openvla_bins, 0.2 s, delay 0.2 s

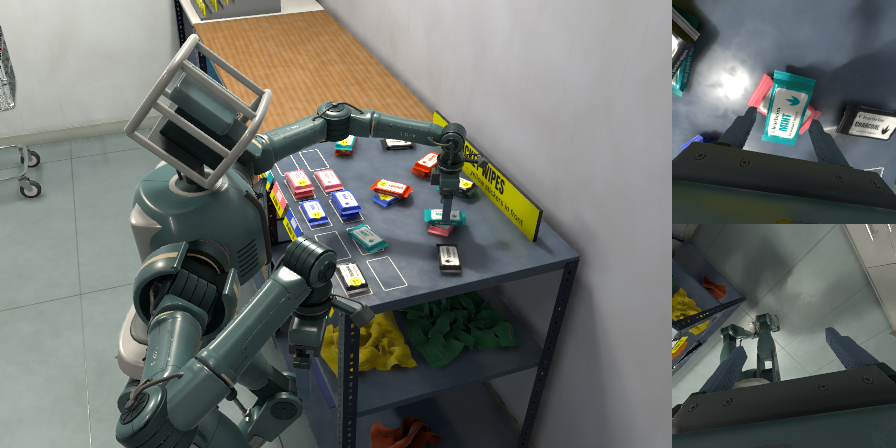R -40 223 1087, -1 81 58, -15 58 -80, 110. L 290 -43 1791, 0 81 58, -9 58 -81, 73. Base. Camera 1065, 1 -81 -58

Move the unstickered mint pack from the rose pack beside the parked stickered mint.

128 128 128 128 128 128 255 128 131 130 128 128 128 169 128 128 128
